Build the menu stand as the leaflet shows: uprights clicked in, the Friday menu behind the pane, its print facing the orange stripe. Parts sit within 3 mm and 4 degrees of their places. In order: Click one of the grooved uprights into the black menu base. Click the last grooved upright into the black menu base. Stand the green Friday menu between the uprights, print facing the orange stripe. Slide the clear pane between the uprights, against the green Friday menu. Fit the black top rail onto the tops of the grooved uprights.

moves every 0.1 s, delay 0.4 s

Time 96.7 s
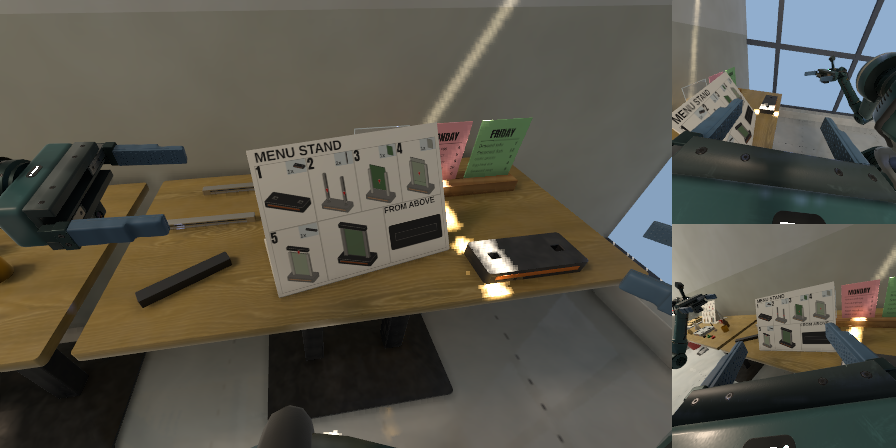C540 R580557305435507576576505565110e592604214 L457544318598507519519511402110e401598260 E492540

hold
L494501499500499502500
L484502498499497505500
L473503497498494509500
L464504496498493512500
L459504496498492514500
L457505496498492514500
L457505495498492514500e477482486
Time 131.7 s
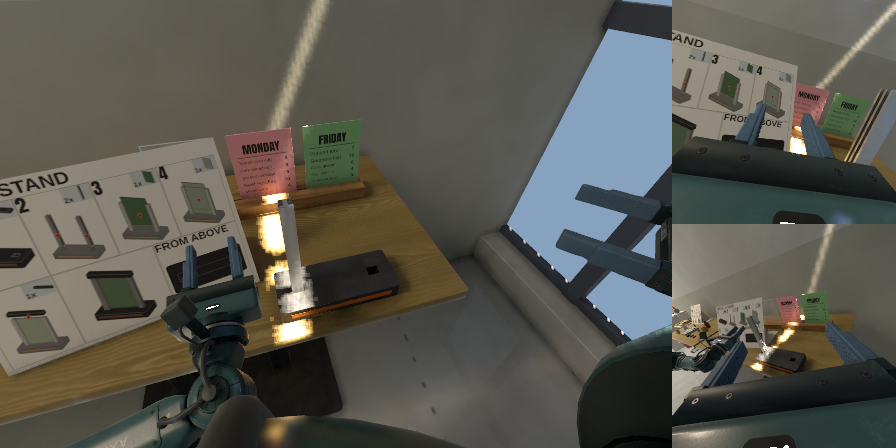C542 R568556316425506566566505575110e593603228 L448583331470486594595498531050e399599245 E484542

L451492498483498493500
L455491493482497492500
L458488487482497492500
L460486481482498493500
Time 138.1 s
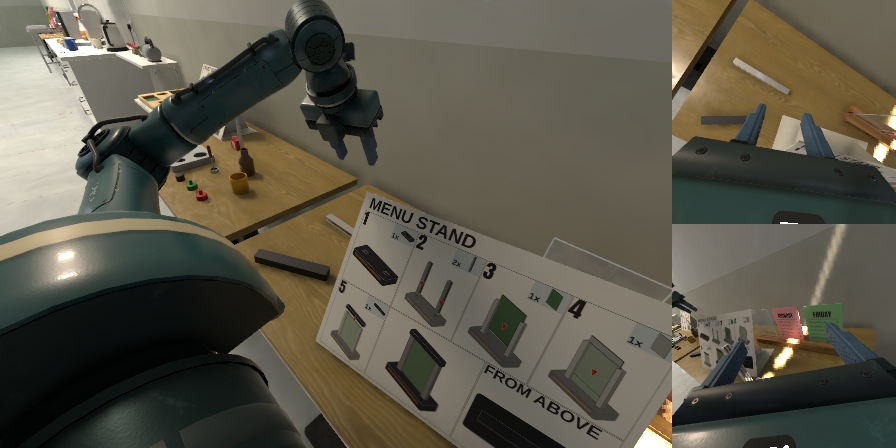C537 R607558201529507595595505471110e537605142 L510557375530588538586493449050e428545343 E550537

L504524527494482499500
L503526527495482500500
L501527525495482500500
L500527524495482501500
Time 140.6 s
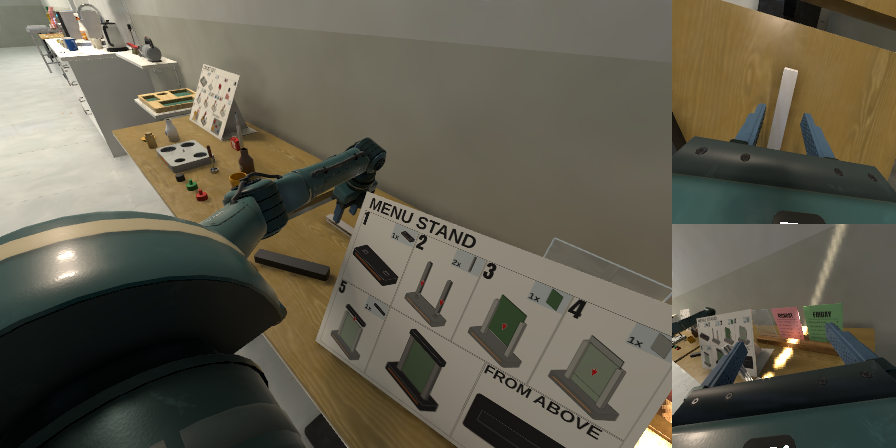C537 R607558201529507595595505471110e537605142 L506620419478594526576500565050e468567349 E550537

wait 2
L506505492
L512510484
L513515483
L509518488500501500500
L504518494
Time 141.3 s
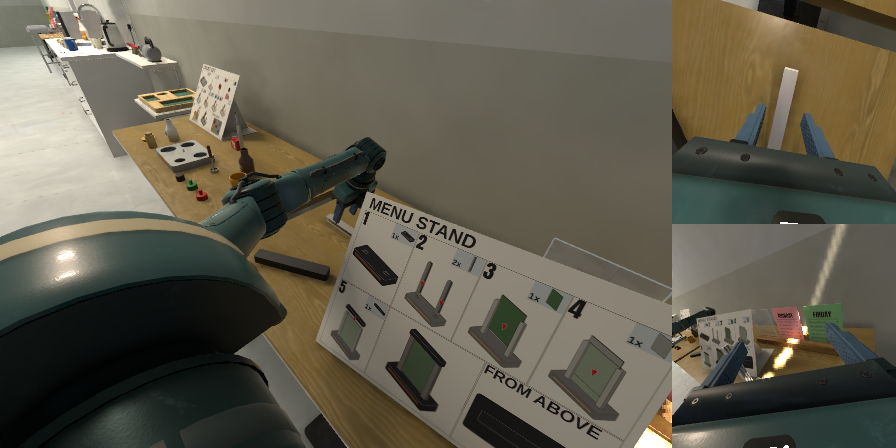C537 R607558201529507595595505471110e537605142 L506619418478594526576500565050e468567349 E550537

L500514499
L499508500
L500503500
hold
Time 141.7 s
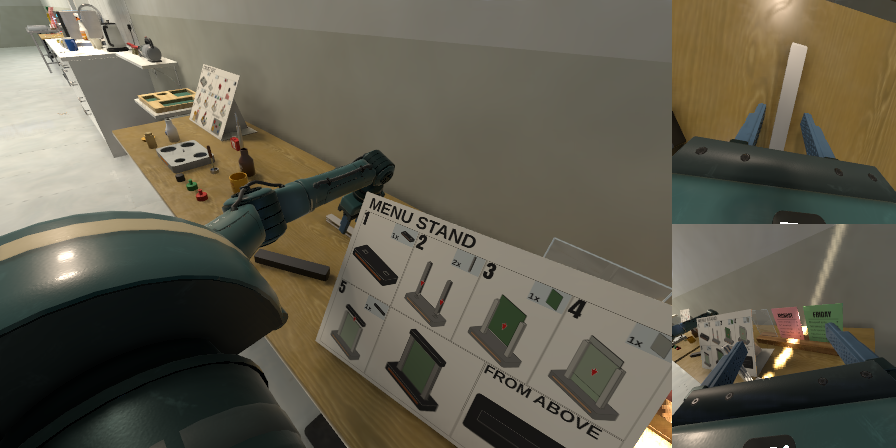C537 R607558201529507595595505471110e537605142 L511625412478594526576500565050e467570348 E550537

L500500500500500500460
L500500500500500500460
L500500500500500500460
L500500500500500500462
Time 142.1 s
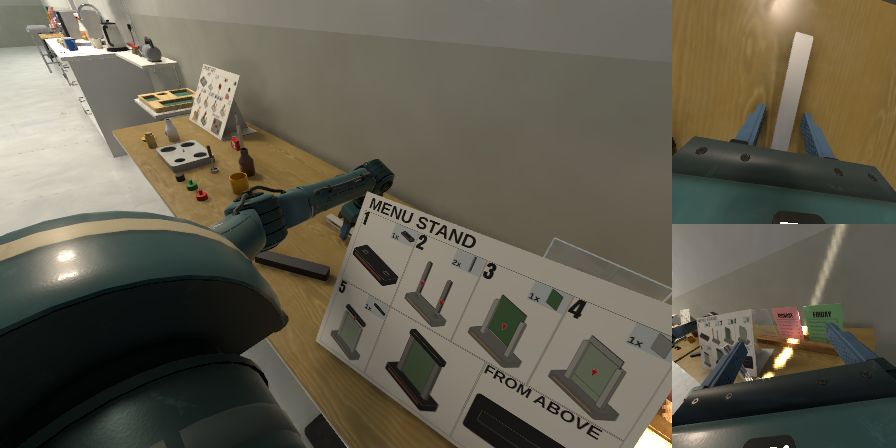C537 R607558201529507595595505471110e537605142 L511629412478594526576500564050e468572347 E550537

hold
hold
hold
hold
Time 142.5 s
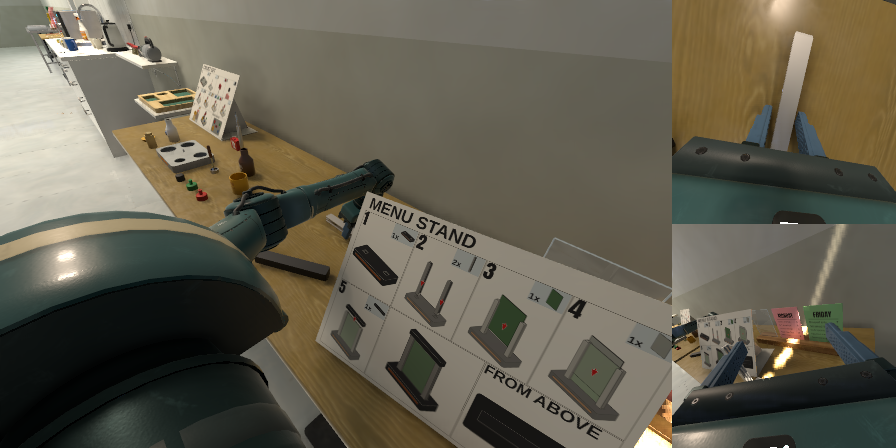C537 R607558201529507595595505471110e537605142 L511629412478594526576500564029e468572347 E550537

L500487500
L501474501
L503462502501501499500
L505458503502502497500e493483506
L512453505505505494500
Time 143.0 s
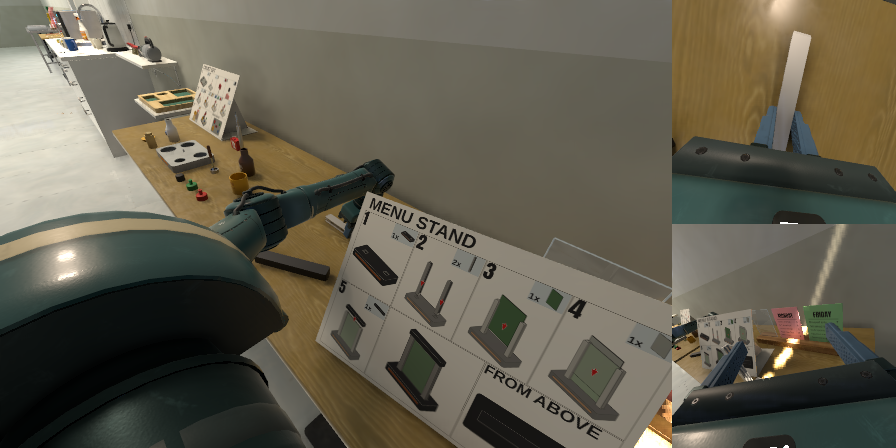C537 R607558201529507595595505471110e537605142 L511629412478594526576500564022e468572347 E550537

L518451505508508491500
L524451502510510489500
L525451498511510489500
L527453493513509491500
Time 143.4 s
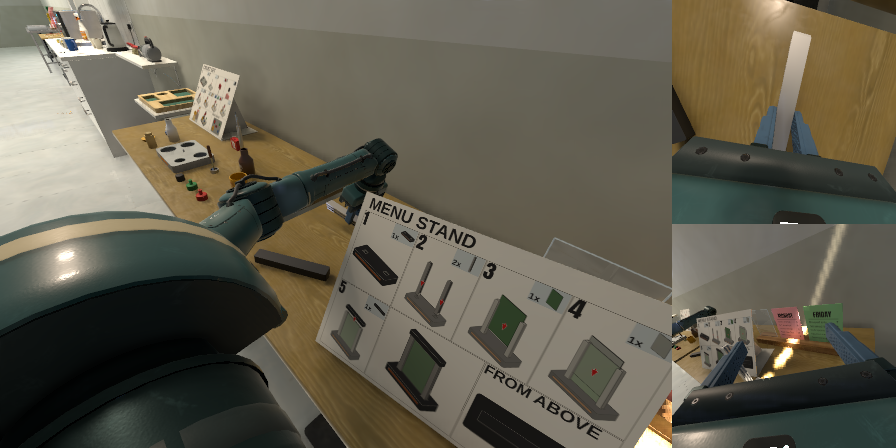C537 R607558201529507595595505471110e537605142 L512615413480594528578497563022e465567349 E550537

L528454489514509493500
L529455485514509494500
L529456481514509495500
L530458478515510495500
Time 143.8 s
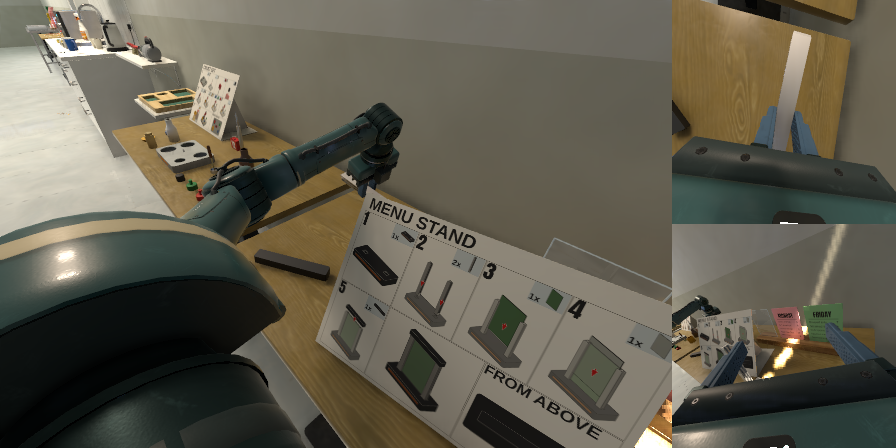C537 R607558201529507595595505471110e537605142 L521594413499591542583478551022e461562350 E550537

L530460476515510496500
L530461475515510498500
L531462473515510499500
L531463472514511499500
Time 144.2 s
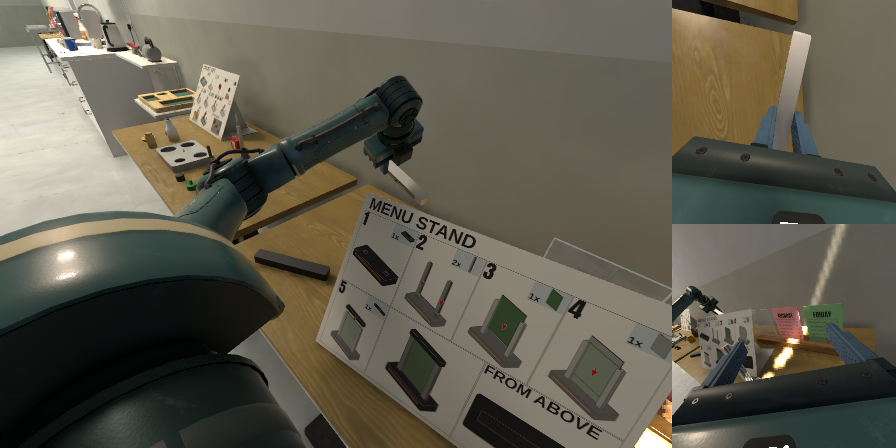C537 R607558201529507595595505471110e537605142 L533575407514579560586461533022e460559351 E550537

L531463471514511498500
L531464469514511498500
L531465468514512499500
L530466467514512499500
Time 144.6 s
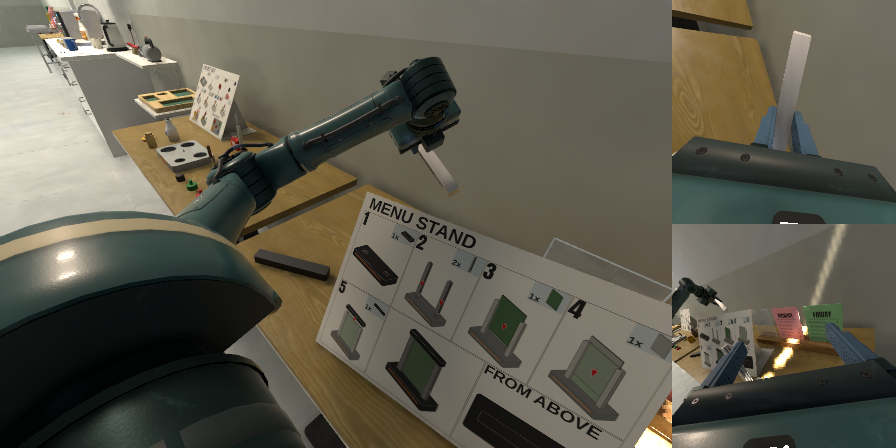C537 R607558201529507595595505471110e537605142 L544560397525565571587453512022e465557351 E550537

L529468467514512499500
L529469465514512499500
L528470463514512498500
L526472461514512498500
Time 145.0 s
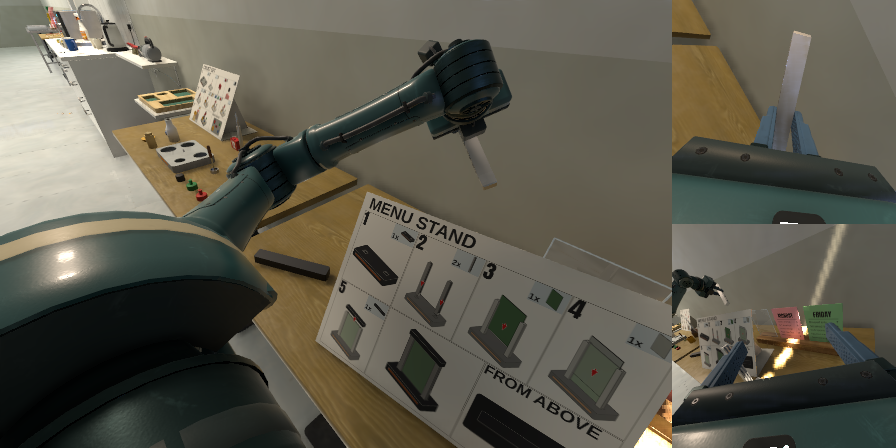C537 R607558201529507595595505471110e537605142 L559542382541547579586451485022e473554352 E550537

L525475459514512498500
L523478457515511497500
L521481454516509497500
L518485451516508497500
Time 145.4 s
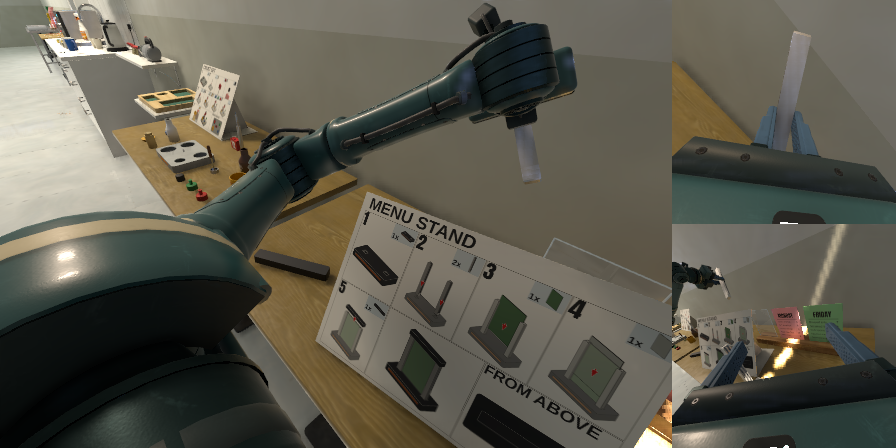C537 R607558201529507595595505471110e537605142 L571529367555529578580456460022e481550351 E550537

L515489449517507497500
L511494447517505497500
L509498446517503497500e526493489
L506502446517502497500
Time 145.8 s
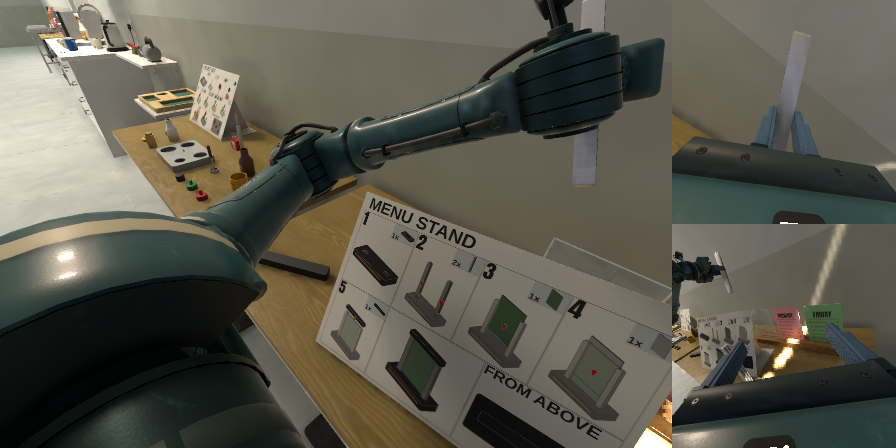C537 R607558201529507595595505471110e537605142 L581519349568510573571464439022e490548349 E550537

L503505447517501497500
L501508448516499498500
L500508451515498498500
L499507460513498499500
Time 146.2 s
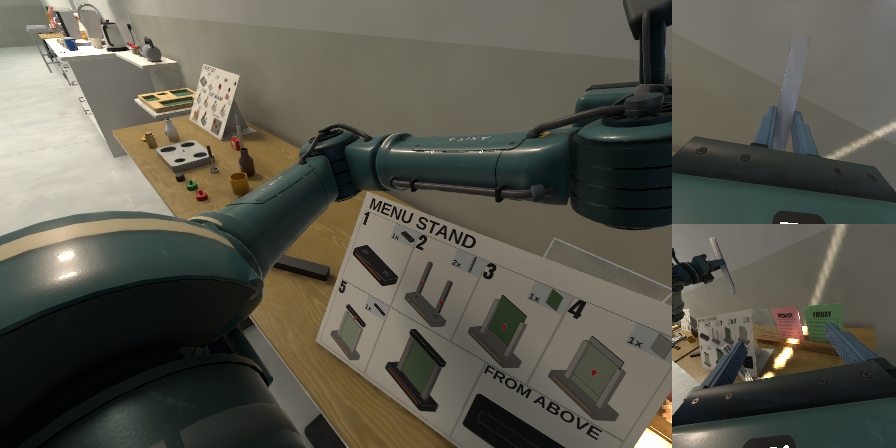C537 R607558201529507595595505471110e537605142 L586516329573491568565476427022e501546344 E550537

L499506472509499499500
L499504486504500499500
L500501496
hold
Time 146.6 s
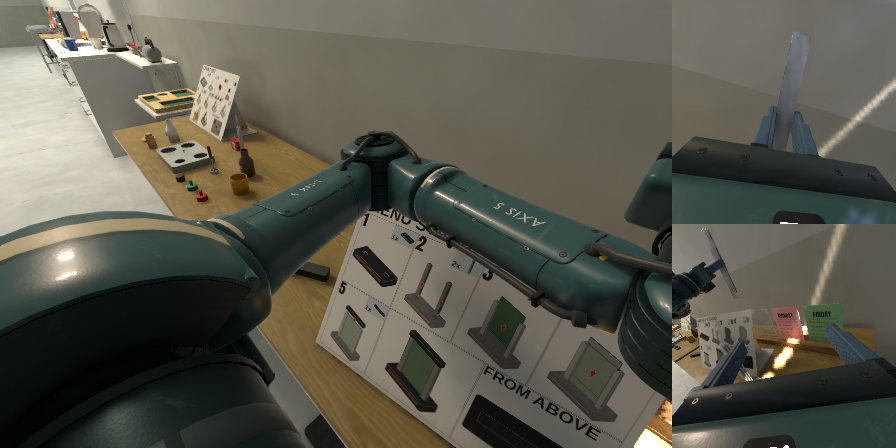C537 R607559201529507595595505471110e536606143 L587520304572470563564494424022e514545336 E550537

hold
hold
B499498500
B496494500
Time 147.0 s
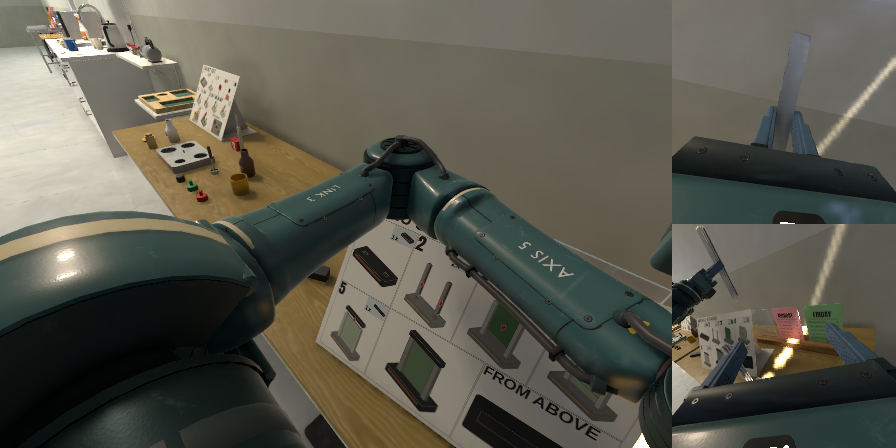C537 R607559201529507595595505471110e536606142 L586522296571464561565500424022e519544332 E550537

B493489500
L500500499501499500500 B491485500
L500500499 B489482500
L500500499500500500500 B486478500
L500499499 B483474500
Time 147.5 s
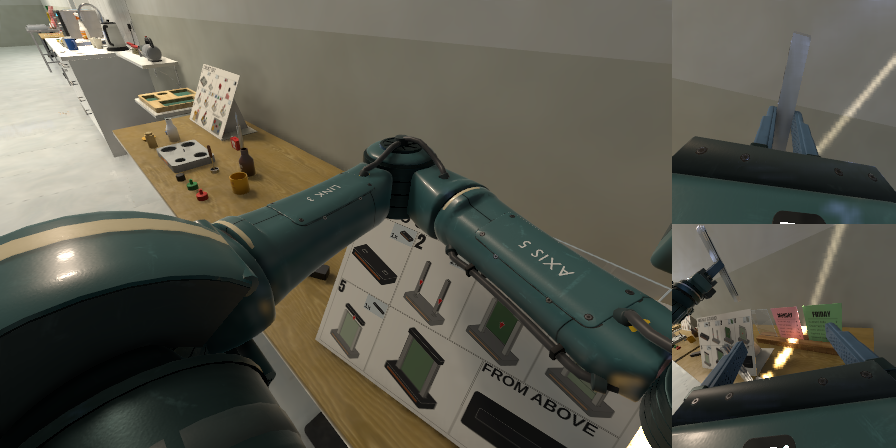C537 R607559201529507595595505471110e536606143 L586522296571464561565500424022e518544333 E550537

B482471500
B480468500
B479466500
B478464501
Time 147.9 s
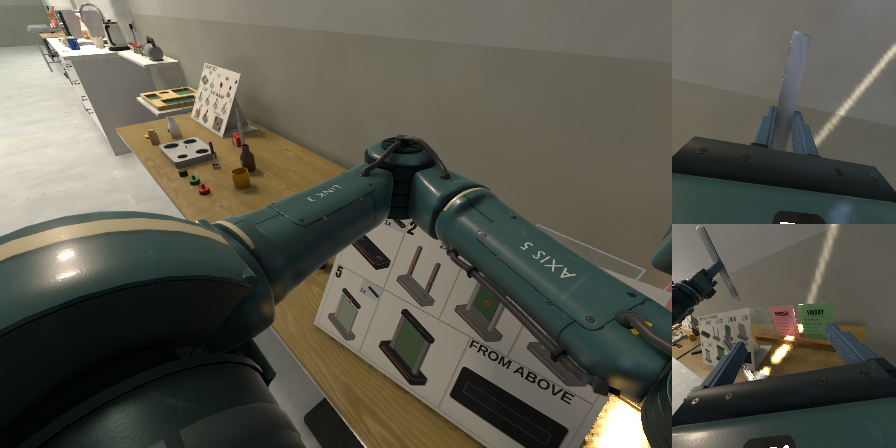C537 R607559201529507595595505471110e536606144 L586522296571464561565500424022e519544334 E550537

B477463501
B476462500
B475462500
B476462500
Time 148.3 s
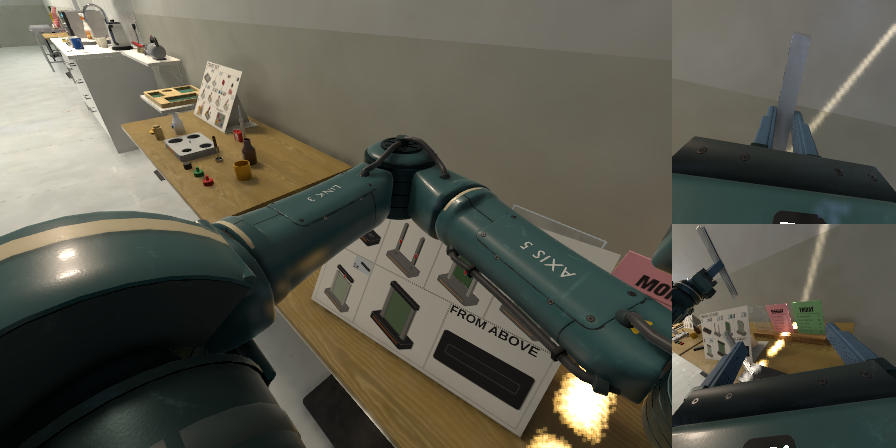C537 R607559201529507595595505471110e536606142 L586522296571464561565500424022e519544332 E550537

B476462500
B477463500
L500500500 B478465500
B479467500
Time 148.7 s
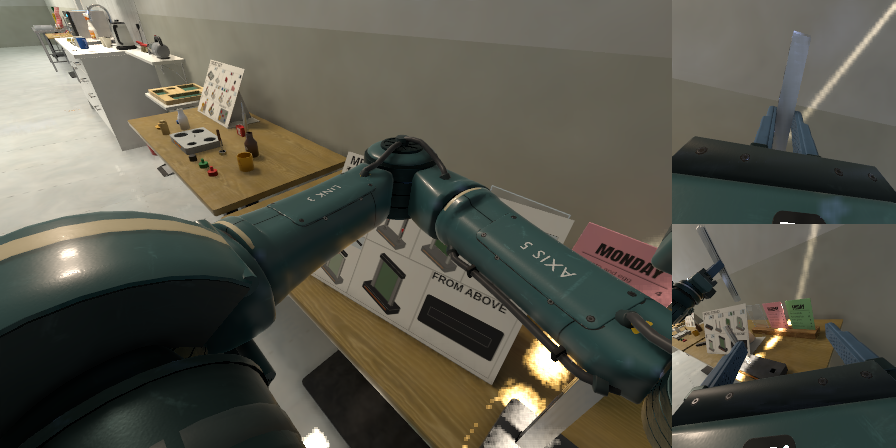C537 R607559201529507595595505471110e536606145 L586522296571464561565500424022e519544335 E550537

B481469500
B483472500
B485475500
B486479500
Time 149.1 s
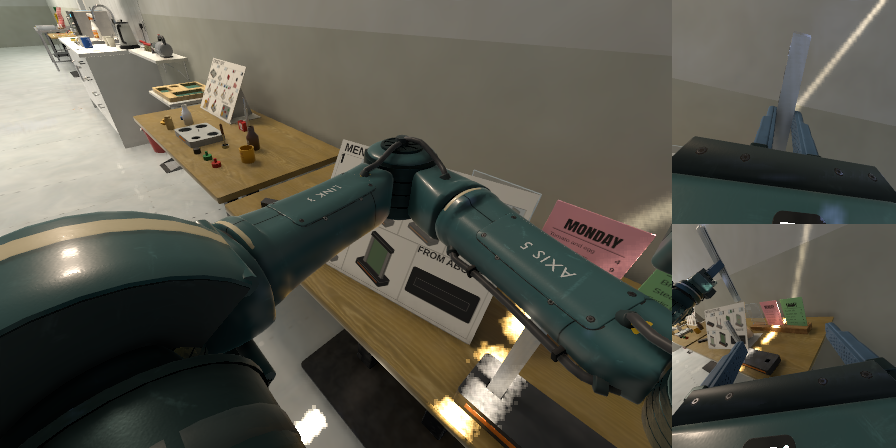C536 R607559201529507595595505471110e536606145 L586522296571464561565500424022e518544334 E550537

B489483500
B491487500
B494491501
B497495500
